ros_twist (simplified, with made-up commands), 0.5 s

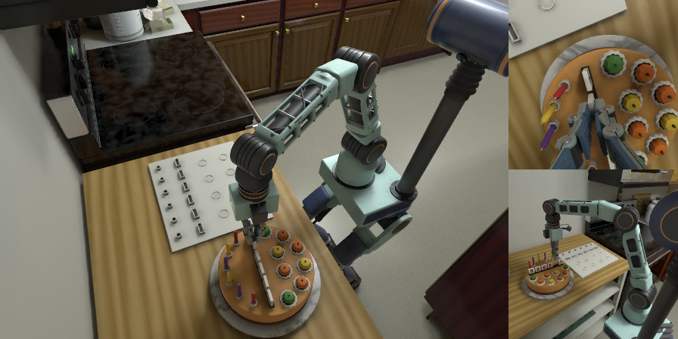R 500 190 1034, 0 1 -100, -99 12 0, 7. Base. Camera 672 581 1759, -27 -61 -75, -92 39 1

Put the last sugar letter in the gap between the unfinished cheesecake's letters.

twist: {linear: {x: 0.001, y: 0.000, z: -0.045}, angular: {x: 0.00, y: 0.00, z: 0.00}}
gripper: {position: 0.006}
cmd_vel: {linear: {x: 0.000, y: 0.000}, angular: {z: 0.000}}
